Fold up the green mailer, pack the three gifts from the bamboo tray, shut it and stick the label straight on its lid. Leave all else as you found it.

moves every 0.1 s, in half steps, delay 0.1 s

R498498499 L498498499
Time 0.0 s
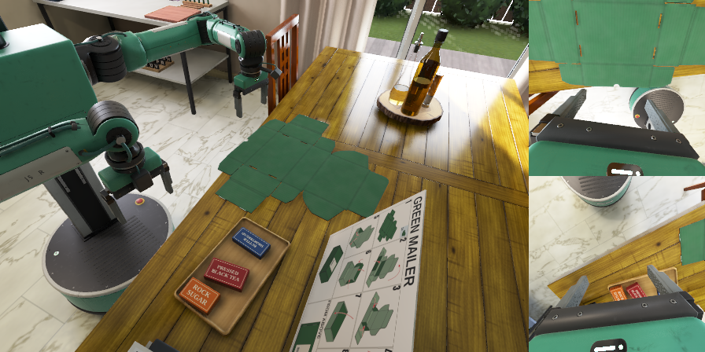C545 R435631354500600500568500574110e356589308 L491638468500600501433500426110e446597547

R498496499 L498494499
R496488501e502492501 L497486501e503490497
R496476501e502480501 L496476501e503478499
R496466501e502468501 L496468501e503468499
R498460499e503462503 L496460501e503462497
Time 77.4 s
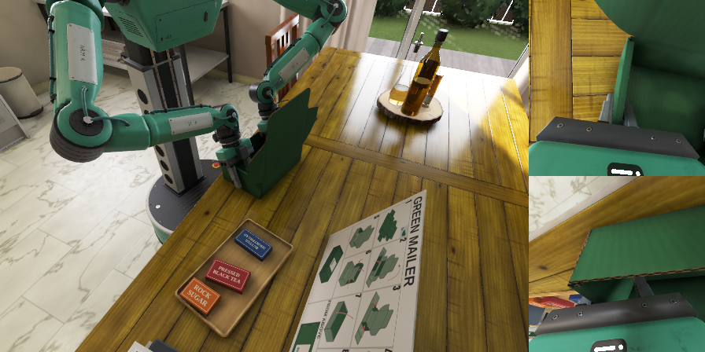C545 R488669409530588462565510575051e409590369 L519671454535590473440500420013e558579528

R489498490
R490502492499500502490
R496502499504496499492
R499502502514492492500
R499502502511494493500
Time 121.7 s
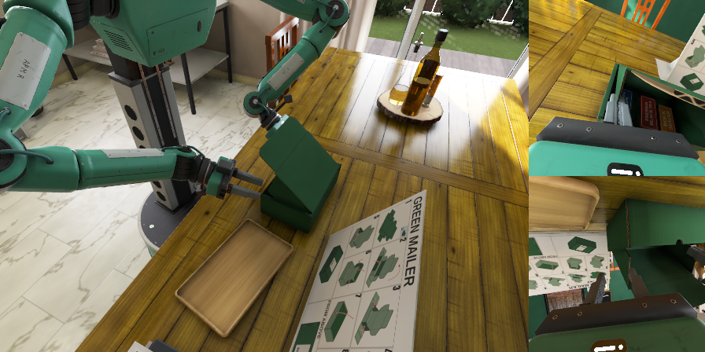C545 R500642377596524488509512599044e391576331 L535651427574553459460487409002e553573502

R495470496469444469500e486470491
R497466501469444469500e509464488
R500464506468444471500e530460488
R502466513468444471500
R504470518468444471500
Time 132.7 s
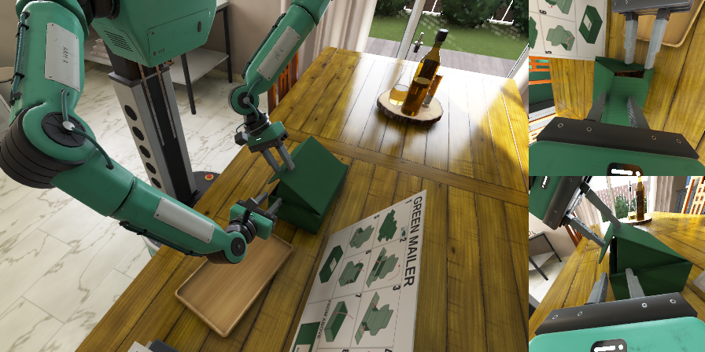C545 R509653380550521584586500449034e421570334 L518640394555576467435565540041e538537464

L499520504482498472500e494582500
L495522507490500486500e495558502
L493520508496500492500e498544506
L493516508e498536506
Le502522507
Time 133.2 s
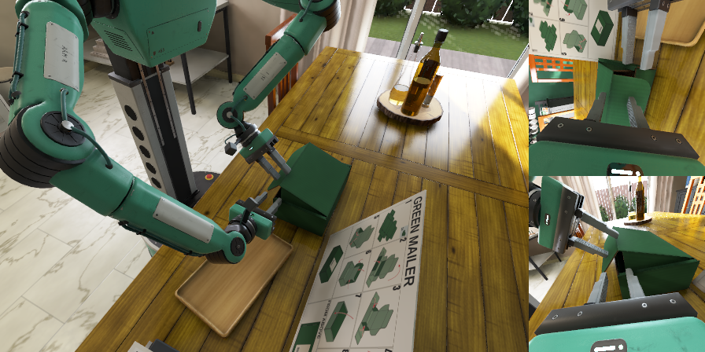C545 R509653380550521584586500449034e421570334 L516645395568561459447579532040e537555464

hold
hold
hold
L501500503
hold
hold
R499498504
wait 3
R501484496 L501486503508498518506
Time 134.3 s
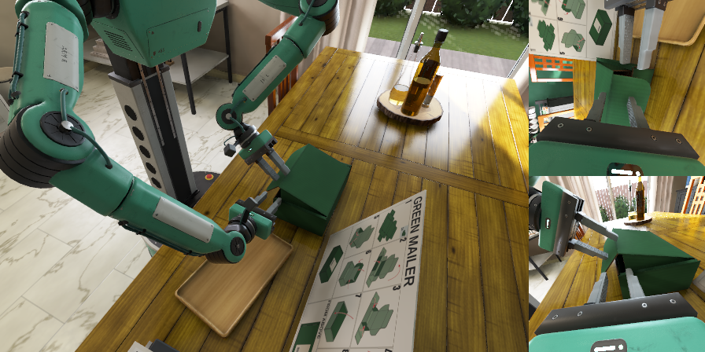C545 R508653380550521584586500449034e421570334 L516646395568561459447579532040e537558465

R508472490500498500500 L503472503519494535512
R533476486500494500500 L504464501522494540500e533456533
R555490488500490500500 L502466501522494540505
R546498496500492500500 L507474498521496542500
R521502508 L512484496521500542505
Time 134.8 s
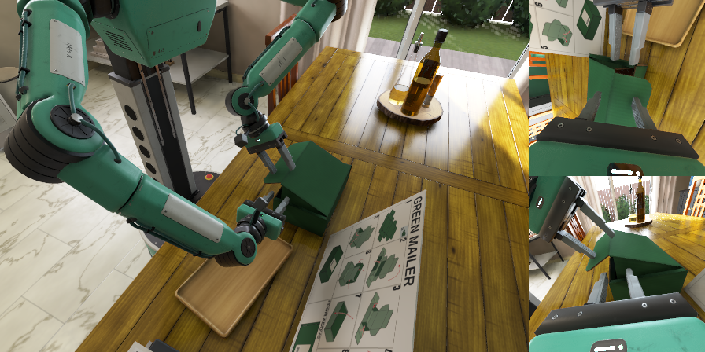C545 R515649377547521586588500452034e427568335 L517640395550583473427556539057e543550471

R501504509 L513486494521500542500
R498506506 L509484493520500539500
R499512502 L506490496511502523500
R499516502 L504496501504500508500
R499510504
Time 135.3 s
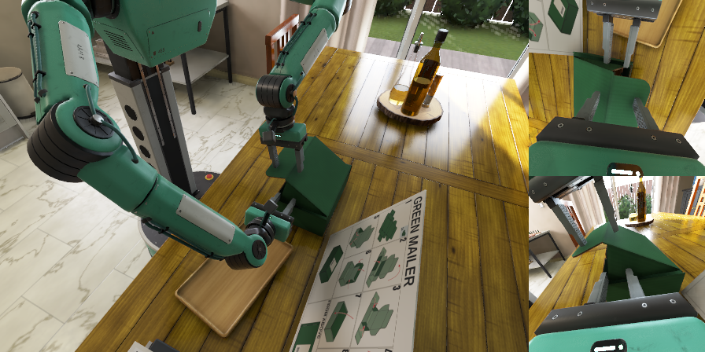C545 R518651377546521587588500453034e430570337 L519637393519598490414521546062e547550477

L499500502498500499500
hold
hold
hold
hold
R497510503 L504508499490498479495
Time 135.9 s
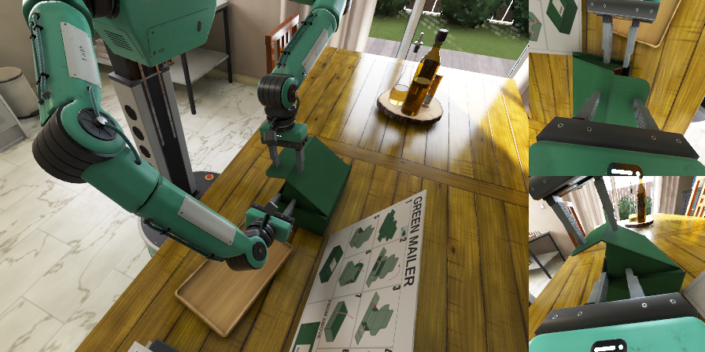C545 R518652378546520587588500453034e431571338 L519637393518598490414521546062e548550478

R497514503 L510516497482498462489
L513514494477500453500e481494470
L521508490475500452488e478496467
L526504488478500460500
L526504488483500470500
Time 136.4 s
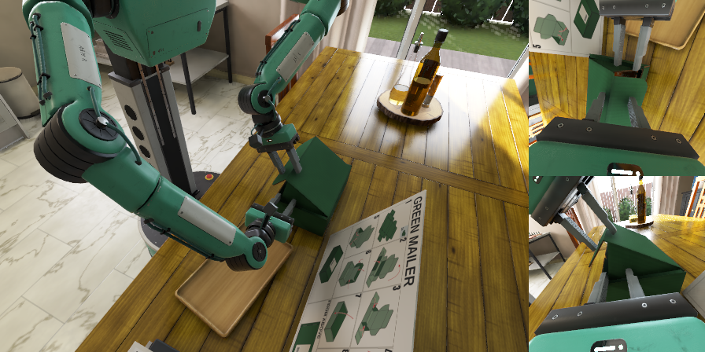C545 R518652378546519587588500453034e431572338 L522639392547585475425553540041e544549472

L522512491484500469500
L512518496483498466500
L503522503486498474500
L498522506492500486500
L495522507498500495500
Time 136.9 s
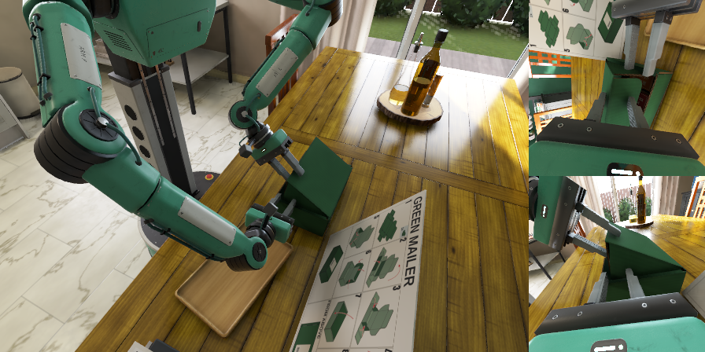C545 R518652378546518587588500453034e431572338 L525642390568564464444577530040e539554466

L495518507
L498512506
L503506503500500500500
hold
hold
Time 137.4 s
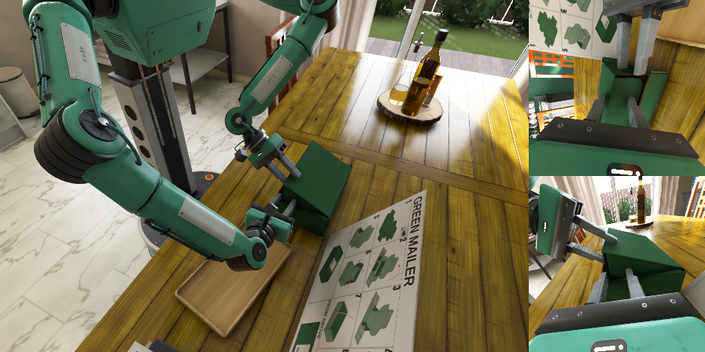C545 R518652378546518587588500453034e431572338 L523646391570561463446579528040e538557465

R489496483 L502506505516500527516e517482517
R481476465 L497510509528500551534
R479454458 L490510511526500552500
R478440467 L476512515519500541500
R478434467 L478520513513500524500
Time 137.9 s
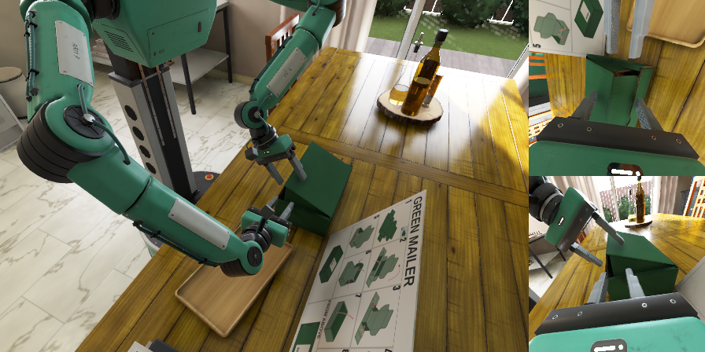C545 R515647372546520586588500453034e427567335 L522648392551582473427557538074e542554471

R480440467 L486532510
R488464481 L491542507500500500500e491524495
R496488494500498500500 L494544506
R499498502 L499536504497500497500
L499538504
